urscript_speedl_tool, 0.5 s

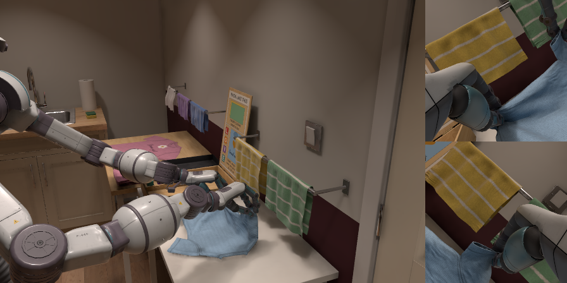R 121 617 1113, 61 76 23, 59 -63 50, 0, tips 16 51 153, 27 64 155, 6 67 155. L 29 675 1325, 59 80 5, -80 59 -7, 0, tips 21 -49 154, 29 -67 156, 6 -63 154. Base. Camera 1543, 0 31 95, 100 1 0

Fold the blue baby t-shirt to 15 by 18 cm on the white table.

speedl(in_tool([0.011, -0.006, 0.003, -0.02, 0.00, 0.00]), a=5) # right
rq_move(255) # right
set_thumb([0.000, 0.000, 0.000]) # right
set_index([0.000, 0.000, 0.000]) # right
set_middle([0.000, 0.000, 0.000]) # right
speedl(in_tool([-0.009, -0.002, 0.017, 0.02, -0.01, 0.01]), a=5) # left
rq_move(255) # left
set_thumb([0.000, 0.000, 0.000]) # left
set_index([0.000, 0.000, 0.000]) # left
set_middle([0.000, 0.000, 0.000]) # left
set_base([0.000, 0.000, 0.000])
